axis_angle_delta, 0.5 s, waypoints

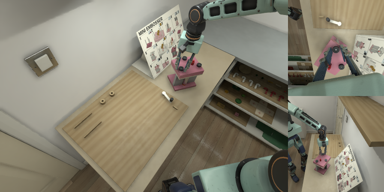R 592 32 173, 0 0 -100, 54 84 0, 33. Base. Camera 68 356 743, 54 -14 -83, -18 -98 4

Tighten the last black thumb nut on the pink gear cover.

position: 0.0 -0.1 -0.1; rotation: 0.12 0.05 -0.99 0.3; gripper: 0.0
base: 0.0 0.0 0.0
